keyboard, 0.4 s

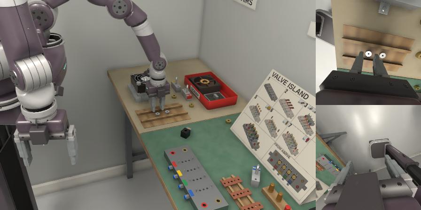R -237 500 531, 0 100 0, -100 0 -7, 94. L 15 753 1132, 1 100 0, 94 0 35, 30. Base. Camera 799, 1 55 84, 100 -2 0

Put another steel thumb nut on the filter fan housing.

L> d2 f16 s1
